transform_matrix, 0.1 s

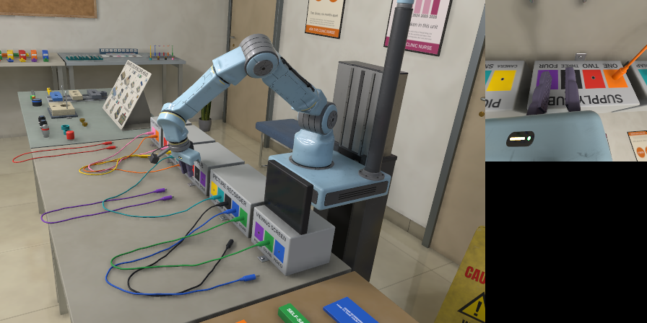R 530 -78 78, -25 -6 -97, 27 -96 0, 24. Base. Camera 1020 1116 630, -48 -80 -37, -87 49 7
matrix: 0.932 0.266 -0.247 0.530 0.258 -0.964 -0.065 -0.078 -0.256 -0.004 -0.967 0.078; gripper: 0.024
base: 0.000 0.000 0.000

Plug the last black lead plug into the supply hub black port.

matrix: 0.909 0.341 -0.242 0.536 0.330 -0.940 -0.084 -0.025 -0.256 -0.004 -0.967 0.078
